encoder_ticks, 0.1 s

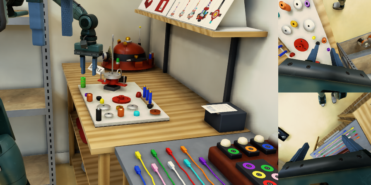R joints 116 46 -93 114 -68 97 -111, 381 -169 1176, 0 0 -100, 0 100 0, 110. L joints 60 113 -96 120 83 -55 92, 203 506 913, 0 0 -100, -99 10 0, 40. Torso joints 470. Base. Camera 659 -739 1273, -18 93 -32, 98 20 4
3363,2575,987,3350,1279,3146,784,110,2731,3336,955,3410,2994,1420,3094,40,470,0,0,2048

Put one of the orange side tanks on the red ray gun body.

3362,2575,987,3349,1279,3146,784,110,2704,3267,886,3353,2952,1515,3123,40,470,0,0,2048
